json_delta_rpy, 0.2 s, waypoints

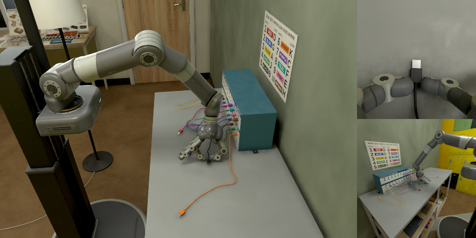R 639 -46 11, -10 -39 -92, -99 12 6, 9, tips 0 -16 155, 30 125 157, 0 16 160, -30 124 157. Base. Camera 509 -1015 893, 0 83 -55, 100 -4 -5

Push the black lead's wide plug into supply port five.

{"arm": {"position": {"x": -1.2, "y": -0.7, "z": -1.1}, "rotation": {"roll": 0.0, "pitch": 0.3, "yaw": 0.1}, "grip": 0.09, "thumb": {"thumb_x": 0.0, "thumb_y": -5.0, "thumb_z": 6.0}, "index": {"index_x": 0.0, "index_y": 0.7, "index_z": 0.0}, "middle": {"middle_x": 0.0, "middle_y": -0.1, "middle_z": 0.4}, "ring": {"ring_x": 0.0, "ring_y": 0.7, "ring_z": -0.8}}, "base": {"forward": -0.1, "left": 0.0, "turn_left": 0.0}}
